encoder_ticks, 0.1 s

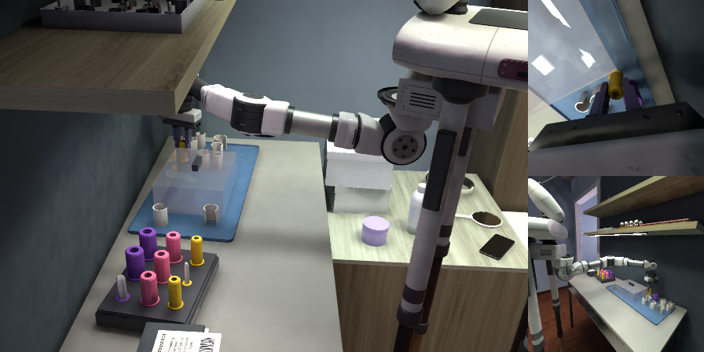R joints -28 96 95 60 82 88 51, 900 -24 863, 1 0 -100, 99 12 1, 24. Torso joints 571. Base. Camera -20 1201 1555, 41 -79 -46, -88 -47 3
1732,3144,3129,2730,2985,3055,2631,24,571,0,0,2048

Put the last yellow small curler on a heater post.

1732,3197,3099,2715,2955,3110,2642,14,571,0,0,2048
